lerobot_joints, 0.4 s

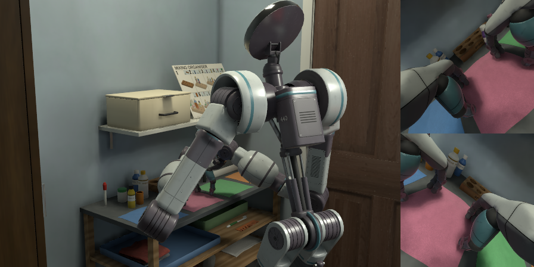R joints 28 13 -35 120 7 -83 15, 556 38 30, 3 0 -100, 90 43 3, 60, tips 22 18 153, 30 98 155, 6 99 154. L joints 17 38 -25 133 6 -85 48, 502 201 29, 1 1 -100, -99 -13 -1, 61, tips 22 -17 153, 30 -98 155, 6 -99 154. Torso joints 510. Base. Camera -1296 1068 718, 86 -47 -19, -48 -88 0
{"right_j1.pos": 28.3, "right_j2.pos": 12.8, "right_j3.pos": -35.0, "right_j4.pos": 120.2, "right_j5.pos": 6.9, "right_j6.pos": -82.6, "right_j7.pos": 14.9, "right_grip.pos": 51, "right_thumb_x.pos": 21.5, "right_thumb_y.pos": 17.7, "right_thumb_z.pos": 153.0, "right_index_x.pos": 29.7, "right_index_y.pos": 98.3, "right_index_z.pos": 154.7, "right_middle_x.pos": 5.9, "right_middle_y.pos": 98.6, "right_middle_z.pos": 154.2, "left_j1.pos": 16.8, "left_j2.pos": 37.6, "left_j3.pos": -25.4, "left_j4.pos": 133.5, "left_j5.pos": 5.5, "left_j6.pos": -85.3, "left_j7.pos": 48.3, "left_grip.pos": 51, "left_thumb_x.pos": 21.7, "left_thumb_y.pos": -17.5, "left_thumb_z.pos": 152.9, "left_index_x.pos": 29.6, "left_index_y.pos": -98.3, "left_index_z.pos": 154.7, "left_middle_x.pos": 6.0, "left_middle_y.pos": -98.7, "left_middle_z.pos": 154.0, "t1.pos": 510.5, "forward.pos": 0.0, "left.pos": 0.0, "turn_left.pos": 0.0}

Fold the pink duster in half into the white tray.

{"right_j1.pos": 28.0, "right_j2.pos": 12.9, "right_j3.pos": -35.1, "right_j4.pos": 119.6, "right_j5.pos": 6.7, "right_j6.pos": -81.8, "right_j7.pos": 14.9, "right_grip.pos": 51, "right_thumb_x.pos": 21.6, "right_thumb_y.pos": 17.7, "right_thumb_z.pos": 152.9, "right_index_x.pos": 29.7, "right_index_y.pos": 98.6, "right_index_z.pos": 154.5, "right_middle_x.pos": 5.9, "right_middle_y.pos": 98.8, "right_middle_z.pos": 154.0, "left_j1.pos": 16.5, "left_j2.pos": 37.6, "left_j3.pos": -25.5, "left_j4.pos": 133.0, "left_j5.pos": 5.2, "left_j6.pos": -84.6, "left_j7.pos": 48.3, "left_grip.pos": 51, "left_thumb_x.pos": 21.7, "left_thumb_y.pos": -17.4, "left_thumb_z.pos": 152.9, "left_index_x.pos": 29.6, "left_index_y.pos": -98.7, "left_index_z.pos": 154.5, "left_middle_x.pos": 5.9, "left_middle_y.pos": -98.0, "left_middle_z.pos": 154.5, "t1.pos": 510.4, "forward.pos": 0.0, "left.pos": 0.0, "turn_left.pos": 0.0}
